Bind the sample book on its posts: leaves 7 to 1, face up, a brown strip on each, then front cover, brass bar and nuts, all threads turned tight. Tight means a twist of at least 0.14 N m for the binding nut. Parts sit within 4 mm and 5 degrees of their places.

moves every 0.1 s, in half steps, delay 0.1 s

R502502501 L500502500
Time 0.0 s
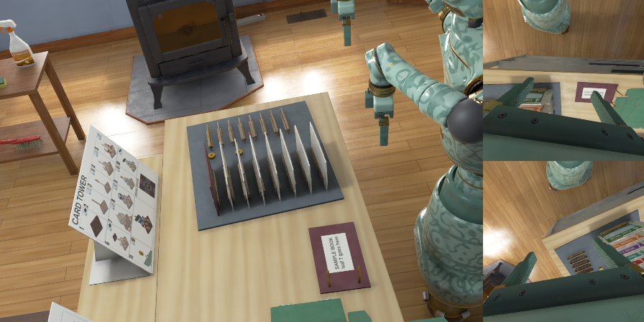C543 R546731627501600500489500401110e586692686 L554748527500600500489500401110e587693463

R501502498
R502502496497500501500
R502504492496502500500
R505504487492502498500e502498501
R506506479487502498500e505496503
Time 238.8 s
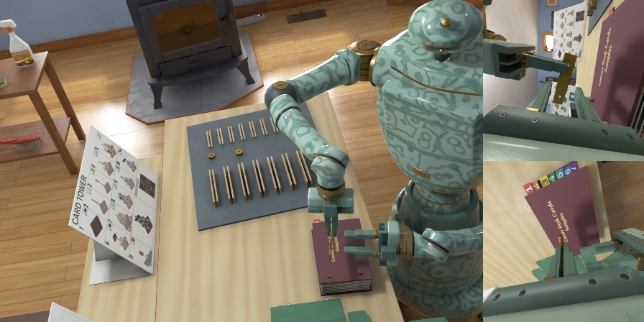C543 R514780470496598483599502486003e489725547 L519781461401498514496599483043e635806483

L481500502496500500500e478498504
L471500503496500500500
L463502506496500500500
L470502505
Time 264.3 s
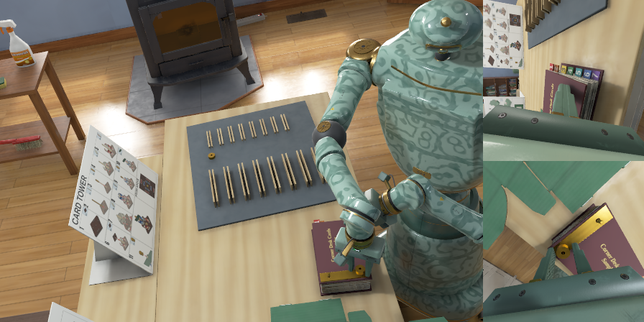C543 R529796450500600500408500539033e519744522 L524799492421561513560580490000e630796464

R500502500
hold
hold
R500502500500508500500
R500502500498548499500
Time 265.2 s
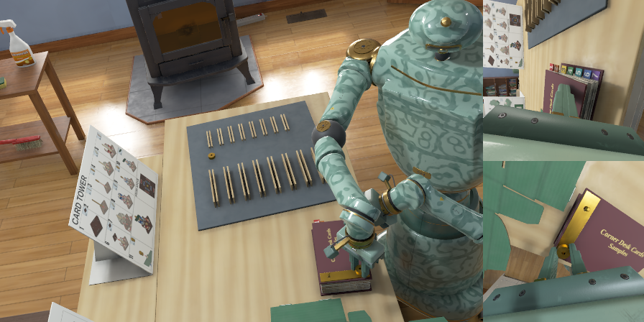C543 R529797450500600499442501581023e518744522 L524799492421561513560580490000e630796464

R499502502500612500500
R500502500497614501500
R500502500498614499500
R500502500498614499500
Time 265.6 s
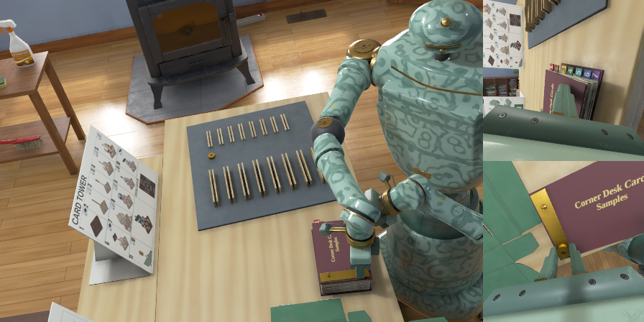C543 R529797450500600500534500594022e518740522 L524799492421560513560580490000e630796464

R502500501497614501500e496480500
R502500501497614501500
R502500501498614499500
R502500501498612499500
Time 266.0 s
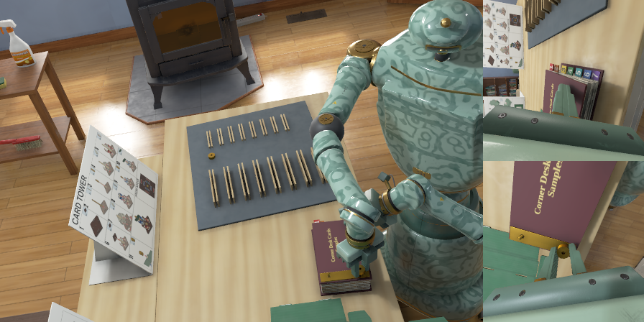C543 R529797450500600500590500543022e517737522 L524799492421561513560580490000e629796464

R502500501498612499500
R502500501498614499500e501478498
R502500501498614499500
R503500499497612501500
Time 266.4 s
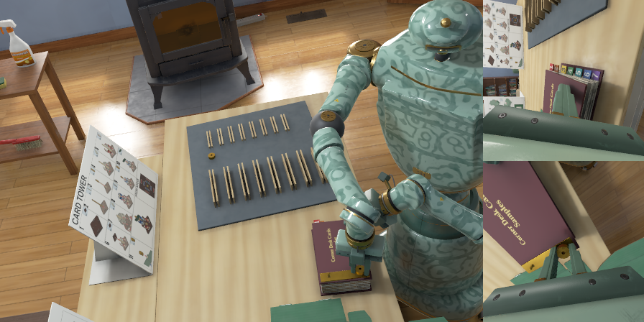C543 R529797450500600500586500449022e518733522 L524799492421560513560580490000e629796464

R503500499497612501500
R503500499498614499500
R503500499496614498500e504478497
R503500499496614500500
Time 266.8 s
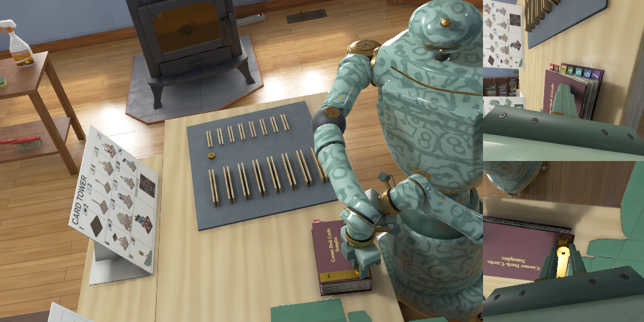C543 R529797450500600500517500401022e519730521 L524799492421561513560580490000e629796464

R501500498498606499500
R501500498498564499500
R501500498497522501500
hold
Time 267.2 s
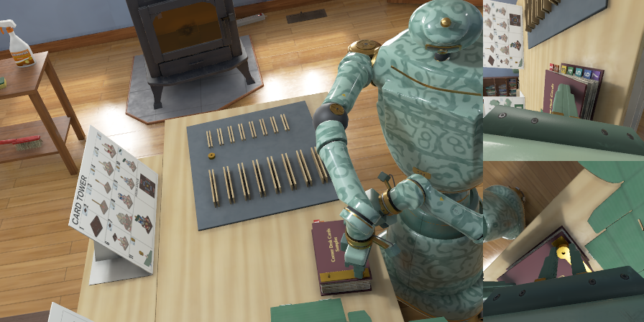C543 R529797450500600500457500410022e520728521 L524799492421561513560580490000e629796464

hold
R503500499498452499511
R504500497500404500500e496508503
R501500498500388500500
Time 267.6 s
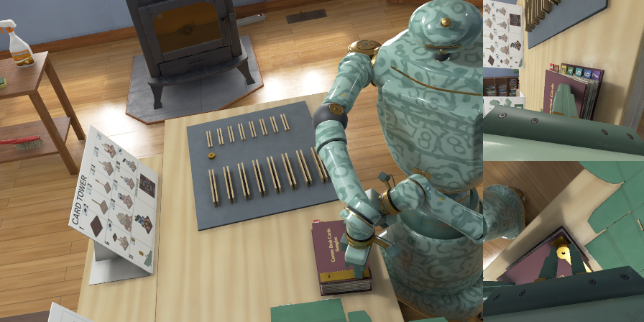C543 R529797450500600500470500405032e519729521 L524799492421561513560580490000e629796464

R500502500500388500500
R499504502500388500500
R499504502501390503500
R500504500501390503500e499508502
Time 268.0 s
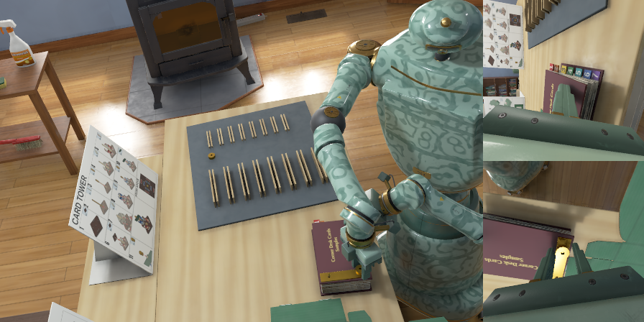C543 R530797450501600499552499415033e518732522 L524799492421561513560580490000e630796464

R500502500502388501500
R499502502502388501500
R499502502502388501500
R499502502502388501500
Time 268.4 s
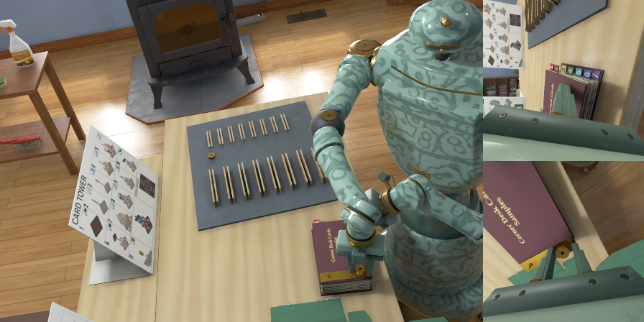C543 R529797450500600499599500483033e517735522 L524799492421560513560580490000e630796464

R500502500500388500500
R500504500500388500500
R498502499502388501500
R500502500502390501500e503506499
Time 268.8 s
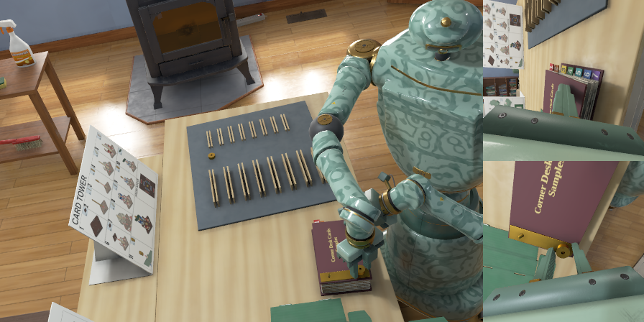C543 R529797450501600499577500564033e517739522 L524799492421561513560580490000e630796464

R500502500501390503500
R499502502501388503500
R500502500502388501500
R500502500500390500500
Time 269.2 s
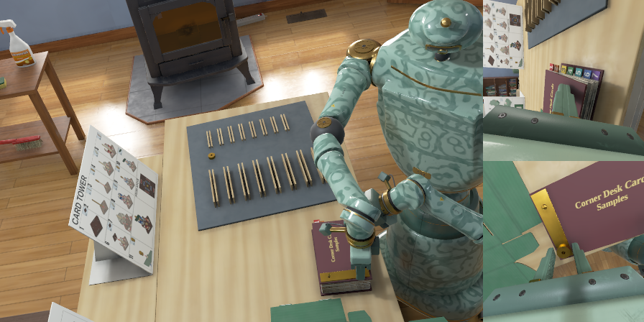C543 R529797450500600499502501600033e517741522 L524799492421561513560580490000e629796464

R500504500500390500500
R500504500502388501500
R501502498502396501500e505502498
R501502498500436500500
